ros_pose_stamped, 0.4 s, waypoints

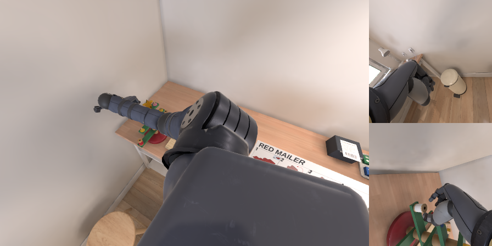R 528 -522 162, -39 -16 -91, 39 -92 0, 21, tips 15 21 124, 15 72 125, 7 44 74, -10 40 66, -21 39 60. L 337 410 118, 23 12 -97, -88 -41 -26, 0, tips 21 -44 80, 18 -48 125, 6 -43 74, -10 -40 66, -22 -39 60. Base. Head -71 52. Camera 74 -71 786, 20 -58 -79, -95 -32 0
right_pose: {position: {x: 0.5276, y: -0.5223, z: 0.1620}, orientation: {x: 0.957, y: 0.194, z: -0.211, w: 0.041}}
right_gripper: {position: 0.0215}
right_thumb: {thumb_x: 0.0152, thumb_y: 0.0213, thumb_z: 0.1245}
right_index: {index_x: 0.0155, index_y: 0.0720, index_z: 0.1252}
right_middle: {middle_x: 0.0065, middle_y: 0.0436, middle_z: 0.0737}
right_ring: {ring_x: -0.0098, ring_y: 0.0405, ring_z: 0.0658}
right_little: {little_x: -0.0215, little_y: 0.0390, little_z: 0.0596}
left_pose: {position: {x: 0.3375, y: 0.4100, z: 0.1183}, orientation: {x: -0.837, y: 0.532, z: -0.065, w: 0.112}}
left_gripper: {position: 0.0000}
left_thumb: {thumb_x: 0.0214, thumb_y: -0.0442, thumb_z: 0.0804}
left_index: {index_x: 0.0177, index_y: -0.0478, index_z: 0.1246}
left_middle: {middle_x: 0.0064, middle_y: -0.0434, middle_z: 0.0743}
left_ring: {ring_x: -0.0101, ring_y: -0.0401, ring_z: 0.0665}
left_little: {little_x: -0.0224, little_y: -0.0388, little_z: 0.0598}
base: {forward: 0.0000, left: 0.0000, turn_left: 0.000}
head: {pan: -1.240, tilt: 0.909}

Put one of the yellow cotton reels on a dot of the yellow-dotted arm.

right_pose: {position: {x: 0.5230, y: -0.5770, z: 0.2043}, orientation: {x: 0.973, y: 0.164, z: -0.161, w: 0.028}}
right_gripper: {position: 0.0216}
right_thumb: {thumb_x: 0.0153, thumb_y: 0.0213, thumb_z: 0.1245}
right_index: {index_x: 0.0154, index_y: 0.0722, index_z: 0.1253}
right_middle: {middle_x: 0.0065, middle_y: 0.0444, middle_z: 0.0731}
right_ring: {ring_x: -0.0099, ring_y: 0.0407, ring_z: 0.0654}
right_little: {little_x: -0.0213, little_y: 0.0391, little_z: 0.0599}
left_pose: {position: {x: 0.3375, y: 0.4099, z: 0.1184}, orientation: {x: -0.837, y: 0.532, z: -0.065, w: 0.112}}
left_thumb: {thumb_x: 0.0222, thumb_y: -0.0448, thumb_z: 0.0808}
left_index: {index_x: 0.0168, index_y: -0.0479, index_z: 0.1250}
left_middle: {middle_x: 0.0061, middle_y: -0.0431, middle_z: 0.0750}
left_ring: {ring_x: -0.0100, ring_y: -0.0401, ring_z: 0.0664}
left_little: {little_x: -0.0224, little_y: -0.0388, little_z: 0.0597}
